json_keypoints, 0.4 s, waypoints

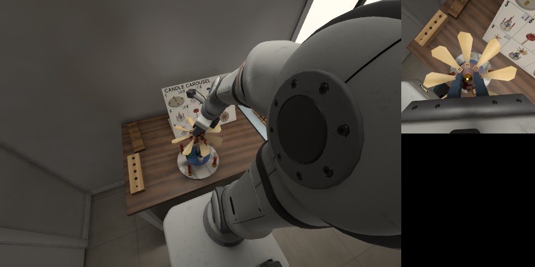R 370 -6 263, 26 28 -92, 71 -70 -1, 24. Base. Camera -5 123 728, 59 -22 -78, -36 -93 0
{"arm": {"points": [338.6, -39.5, 373.4, 354.0, 9.8, 262.9, 385.4, -21.2, 262.2]}, "base": [0.0, 0.0, 0.000]}

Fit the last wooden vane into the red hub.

{"arm": {"points": [339.2, -38.6, 374.3, 355.8, 8.1, 263.4, 382.6, -18.9, 262.6]}, "base": [0.5, 0.0, 0.000]}
